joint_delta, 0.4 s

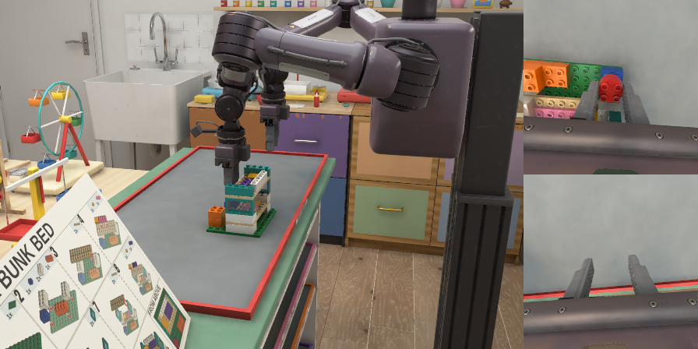R joints 123 52 -128 119 -71 12 -27, 422 -239 116, 0 0 -100, -2 -100 0, 44. L joints 103 10 -113 91 -69 12 -11, 469 8 66, 0 0 -100, -2 -100 0, 30. Torso joints 685. Base. Camera 84 1235 530, 23 -92 -32, -97 -24 0

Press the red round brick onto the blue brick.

R500499500499500500500500 L488495493492508491497490 B500500500
